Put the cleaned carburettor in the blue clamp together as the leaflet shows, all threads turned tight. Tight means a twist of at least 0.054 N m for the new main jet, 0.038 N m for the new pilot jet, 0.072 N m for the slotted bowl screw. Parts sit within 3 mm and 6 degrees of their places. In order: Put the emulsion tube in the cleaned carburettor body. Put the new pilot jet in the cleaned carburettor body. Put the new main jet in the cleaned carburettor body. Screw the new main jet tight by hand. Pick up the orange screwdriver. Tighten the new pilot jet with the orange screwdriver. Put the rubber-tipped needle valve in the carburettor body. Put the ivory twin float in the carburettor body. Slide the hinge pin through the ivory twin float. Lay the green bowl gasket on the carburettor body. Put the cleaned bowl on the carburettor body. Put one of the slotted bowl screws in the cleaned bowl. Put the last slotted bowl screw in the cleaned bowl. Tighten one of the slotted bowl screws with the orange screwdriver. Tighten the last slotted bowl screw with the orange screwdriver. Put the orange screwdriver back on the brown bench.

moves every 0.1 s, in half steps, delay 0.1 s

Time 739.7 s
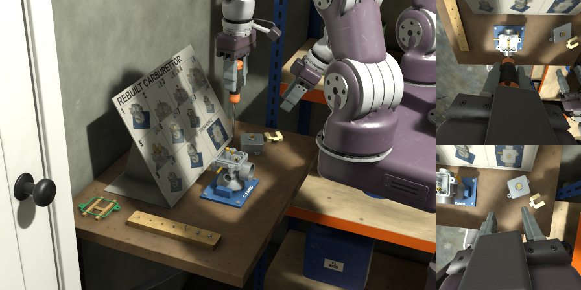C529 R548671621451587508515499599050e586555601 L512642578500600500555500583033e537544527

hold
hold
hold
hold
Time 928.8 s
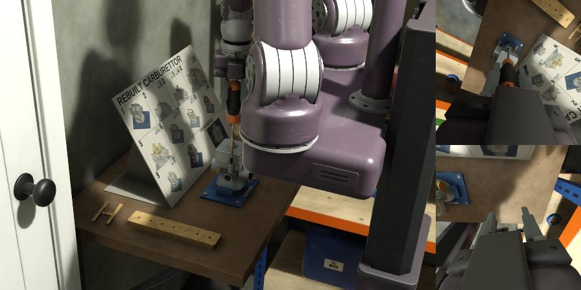C529 R533672628500600500519500598050e544552601 L511650566500600500400500508033e518538523

hold
L501500497
L503500501
L505500502
L505500502
L503500501504502499500
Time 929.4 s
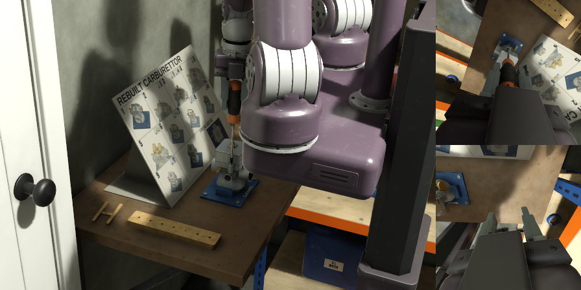C529 R533673628500600500519500598050e544552601 L512650566499600499400499508033e518539523

L499502498502508499500
L498502494502512499500
L498502494502508499500
hold
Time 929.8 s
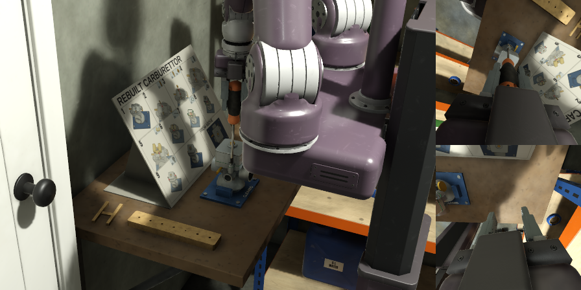C529 R533673628500600500519501598050e544552601 L512650566500600500401500513033e518539523

hold
L499500498500546500508
L497500499500594500500
L498500501499610498500
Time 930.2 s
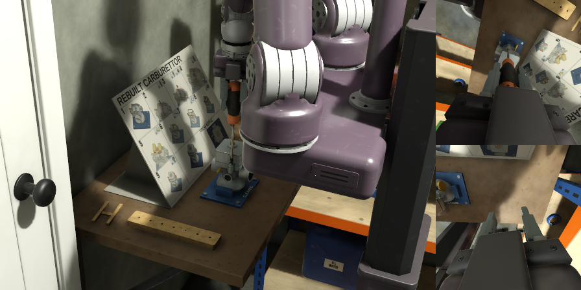C529 R533673628500600500519501598050e544552601 L511650566500600500404500528033e518539523

L500500500499610498500
L500500500500610500500
L501500502500612500500
L503500501499612498500
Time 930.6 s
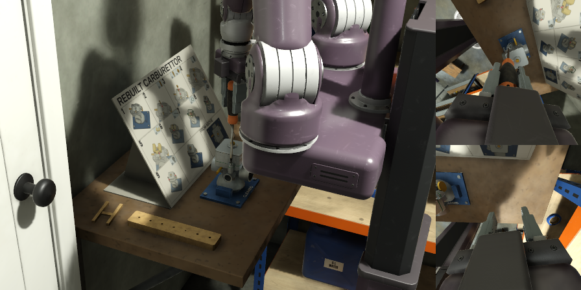C529 R533673628500600500519500598050e544552601 L511650567499600500466500594034e518539523

L503500501499612498508
L503500501501612497500
L503500501501614497500
L503500501502614499500
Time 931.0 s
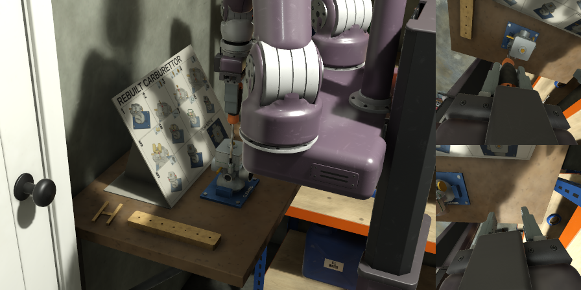C529 R533672628500600500519500598050e544552601 L511650567500600499537501593034e518539524

L503500501502612499500
L504500500502610499500
L504500499501610497508
L504498499501610497508
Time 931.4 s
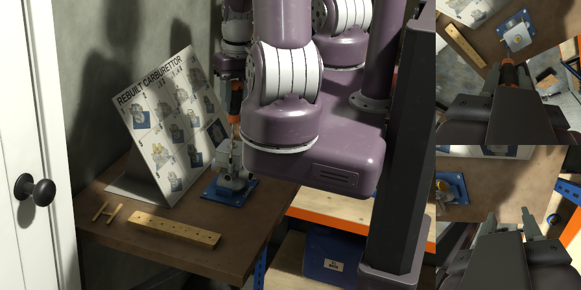C529 R533673628500600500519501598050e544552601 L512651567499600499594501533034e518539524

L506498498501612497500
L506498498501612497500
L505498496501612497500
L504498494500612496500
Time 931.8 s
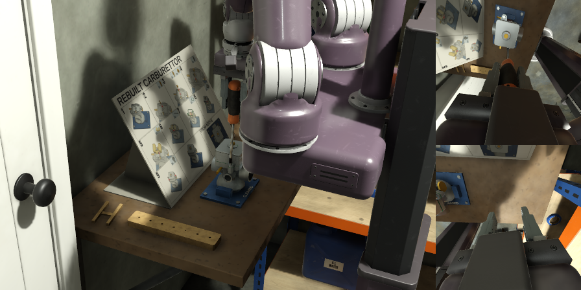C529 R533673628500600499519501598050e544552601 L512651568499600500582501443034e519539524

L503498492499604496500
L502498495499564498497
hold
L501498497502504499500
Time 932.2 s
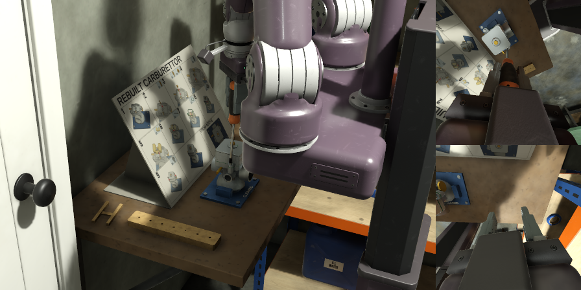C529 R533673628500600500519501598050e544552601 L513651567500600500537500407032e519539524

hold
hold
hold
L500500496500540500500
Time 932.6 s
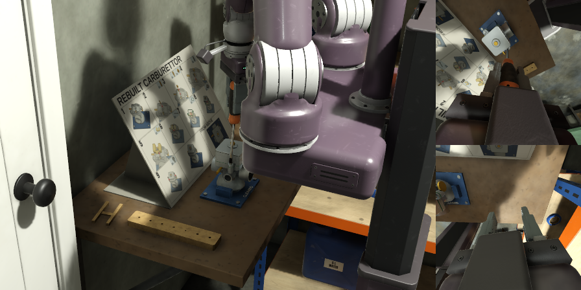C529 R533673628500600500519501598050e544552601 L513651567500600500535500406031e518539524

L502500495499580498500
L502500495499594498500
L500500494500594500500
L499500496500596500500
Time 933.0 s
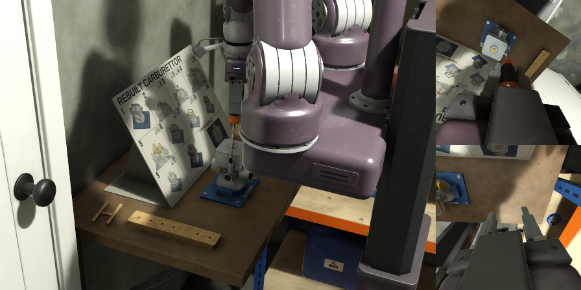C529 R533673628500600499519501598050e544552601 L513651567500600500471500404032e518539523

L500500494499596498500
L500500494499596498508
L498500494500592500500
L499500496502558499508
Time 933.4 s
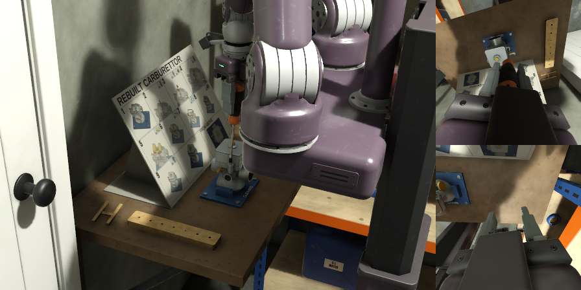C529 R533672628500600500519500598050e544552601 L512651566500600500416499446034e518539523

L499500498502520499500
hold
hold
L501500497
hold
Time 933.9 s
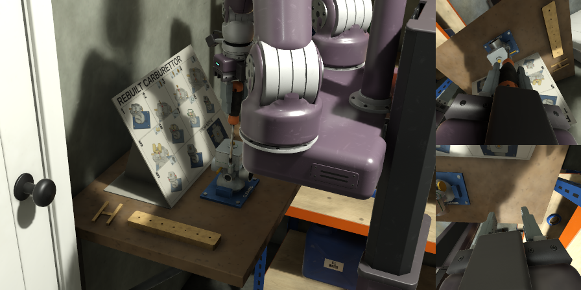C529 R533673628500600500519501598050e544552601 L512651566500600500412500453034e518539523

hold
L501500497500500500508
L501500497
hold
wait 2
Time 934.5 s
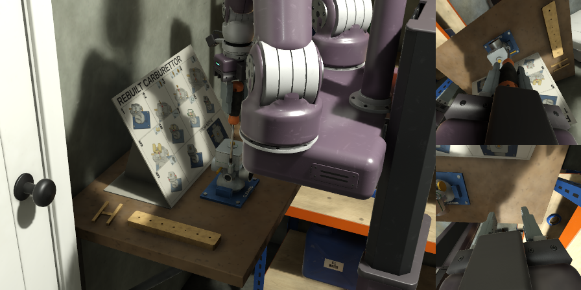C529 R533672628500600500519501598050e544552601 L512651566500600500412500453033e518539523

hold
hold
hold
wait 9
L501494497500492500490
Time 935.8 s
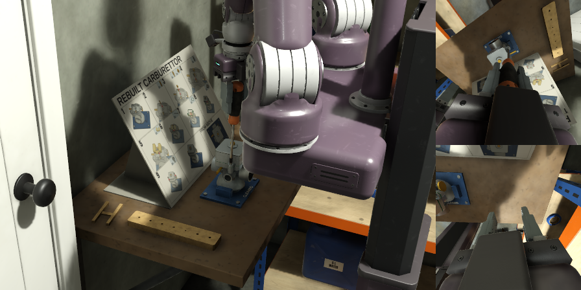C529 R533673628500600500519501598050e544552601 L512651566500600500412500453033e518539523

L501486497500486500500
L501472497500490500500
L501464497500494500500
L501452502500486500500
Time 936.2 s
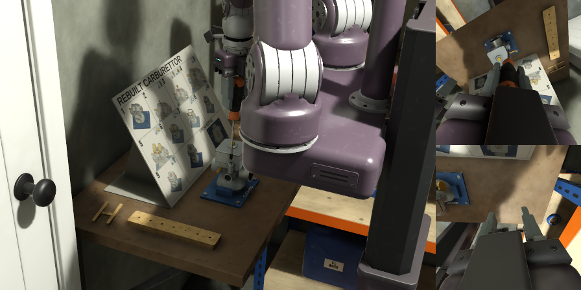C529 R533673628500600499519501598050e544552601 L512646566500600500415500447033e519536521

L501446508500472500500
L502462516500444500500
L502484525501418502500
L502496527501408502500
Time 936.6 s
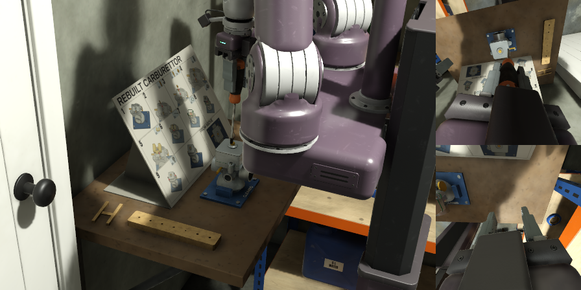C529 R533672628500600500519500598050e544552601 L512638570500600500444500417033e519533519

L502498527501408502500
L502498527500406500500
L502498527502404499500
L502498527503406501500
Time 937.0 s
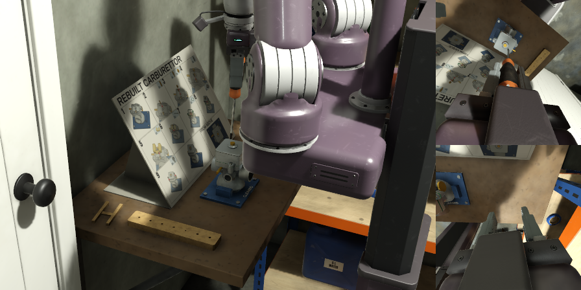C529 R533673628500600500519500598050e544552601 L513638577500600500513500401033e519536523

L502498527501406502500
L503500525501406502500
L502498527501406502500
L502498527503406501500
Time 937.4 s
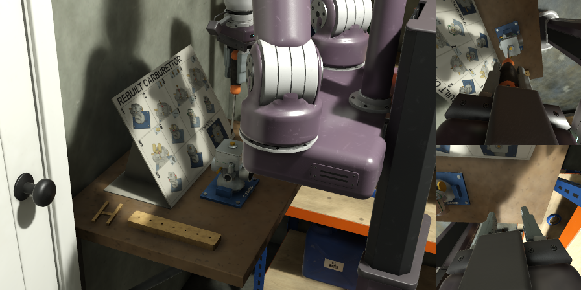C529 R533673628500600500519500598050e544552601 L513638582500600500570500428033e519539526

L502500525503408501500
L502506525502408499500
L503512525500412500500
L501520514500444500500
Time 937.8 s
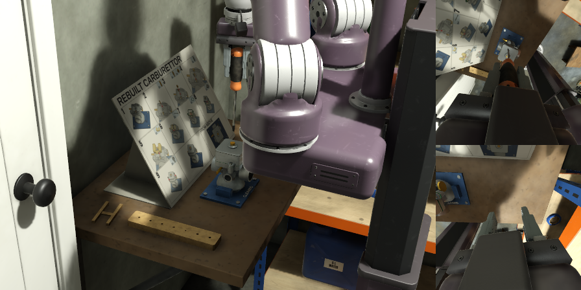C529 R533672628500600500519500598050e544552601 L513640589500600499600500499033e519544532

L501526504503478501500
L501516497
L500502496500500500500
hold
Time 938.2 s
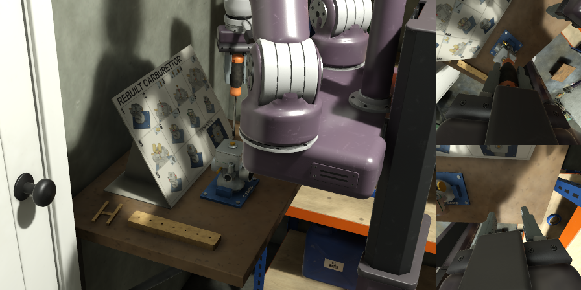C529 R533673628500600500519500598050e544552601 L513643590500600500600500509033e519547533

L501498497
L501500497
L501508497500494500500
L499518496500490500500
L499522496
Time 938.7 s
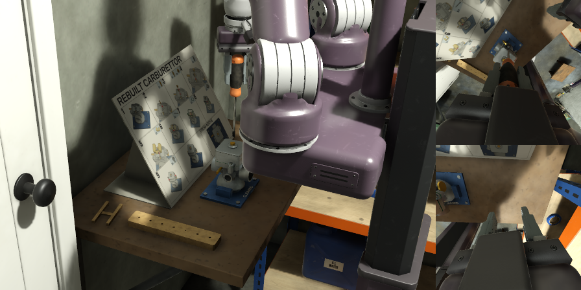C529 R533673628500600500519501598050e544552601 L513645590500600500599500512033e519548534

L500520496
L501514497
L501508497
L501504497
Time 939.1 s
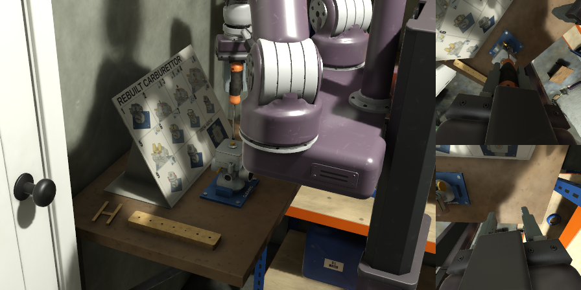C529 R533673628500600500519501598050e544552601 L513649590500600500599500513033e519550535

L501504497
hold
L501506497502500499500
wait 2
L501502497
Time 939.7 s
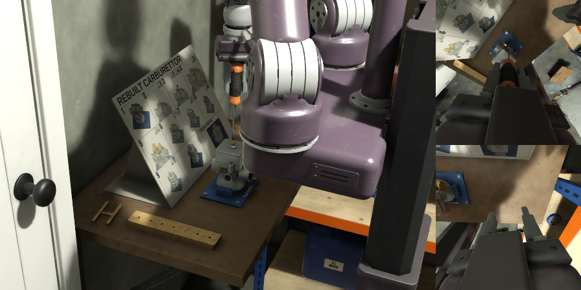C529 R533673628500600500519500598050e544552601 L513649590500600500599500513033e519550535

L501500497
L503500501
L504500505
L504500505
hold
L502502499504506499500
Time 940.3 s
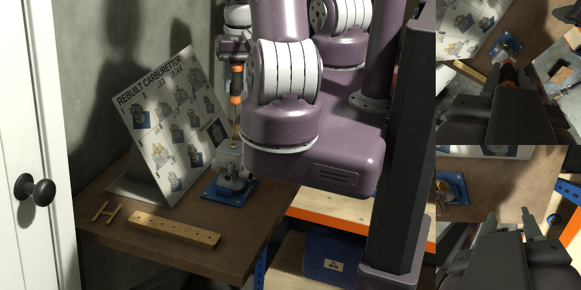C529 R533672628500600500519500598050e544552601 L513649591500600499599501513033e519551536

L500504496504512499500
L500504496504510499500
hold
hold
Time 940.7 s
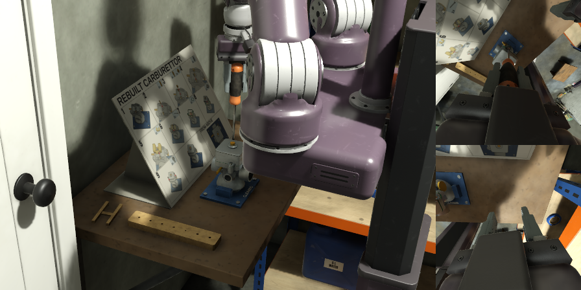C529 R533672628500600500519500598050e544552601 L513649591500600500600500507033e519550536

L499502498502486499500
L499502498502476499500
L501498497503484501500
L502496499
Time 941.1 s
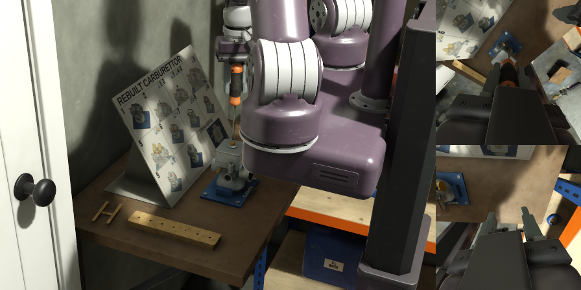C529 R533673628500600499519501598050e544552601 L513650591500600500598500518033e519550535

L503496501
L503496503
L503496503502500499500
hold
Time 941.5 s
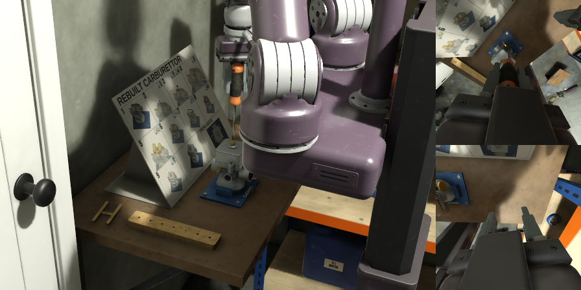C529 R533672628500600500519500598050e544552601 L513650591499600499598501519033e519551536

L502500499504506499500
L500502496504512499500
L500502496504510499500
R501498497
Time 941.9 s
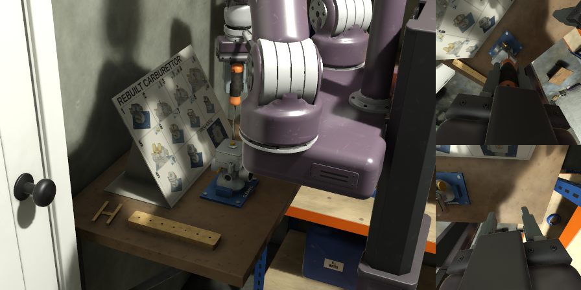C529 R533672628500600500519500598050e544552601 L513650591499600499599501514033e519551536

hold
hold
L503500497502544499500
L505500496501586497500
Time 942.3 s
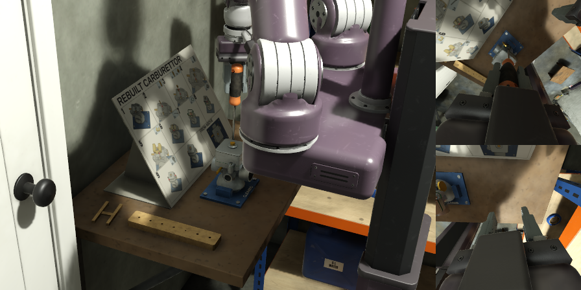C529 R533672628500600500519501598050e544552601 L513650591500600500600501508033e519551536

L505500496499600498500
L505500496499602498500
L506500493500602500500
L505500491502602499500
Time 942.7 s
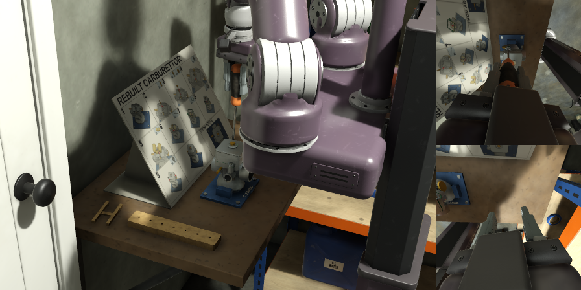C529 R533672628500600500519501598050e544552601 L514650590500600500577500436033e519550535

L503500492500602500500
L501498493500592500500
L500494496500552500500
L499492498500500500500
